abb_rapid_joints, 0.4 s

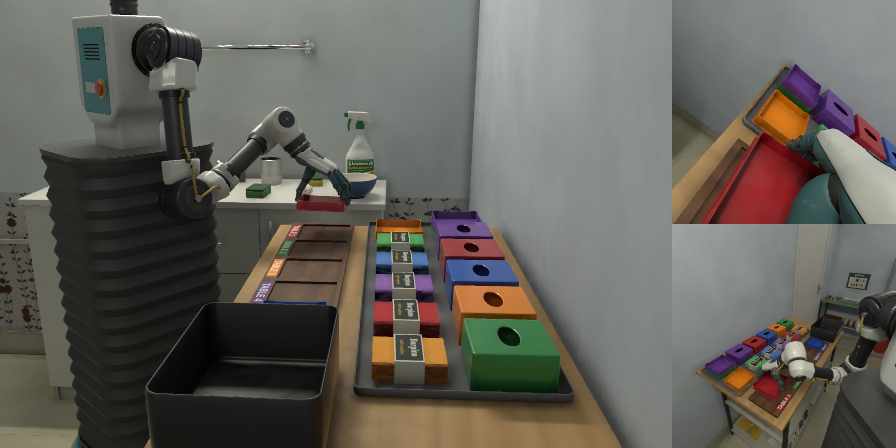R joints -11 10 131 -19 -96 47, 326 -334 98, 0 0 -100, 65 -76 0, 96, tips 16 -19 119, 21 111 122, 4 109 124, -13 110 120, -28 102 104. Torso joints 399. Base. Camera -765 -1486 486, 67 68 -28, 71 -70 -1
MoveAbsJ [-10.9,10.0,131.0,-19.4,-95.5,47.3], vmax, fine, tool0;
g_MoveTo 96.0;
Set_thumb [15.6,-19.5,119.3];
Set_index [21.2,111.0,122.0];
Set_middle [3.5,109.2,124.4];
Set_ring [-12.7,109.6,120.4];
Set_little [-28.1,101.7,103.8];
Set_torso [399.4];
Set_base [0.0,0.0,0.0];

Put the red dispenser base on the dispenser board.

MoveAbsJ [-10.7,9.8,130.8,-19.6,-95.8,47.5], vmax, fine, tool0;
Set_thumb [12.6,-10.5,121.3];
Set_index [20.5,100.4,125.8];
Set_middle [4.6,105.2,124.4];
Set_ring [-11.7,106.6,121.4];
Set_little [-28.1,101.8,103.9];
Set_base [-0.1,0.0,0.0];
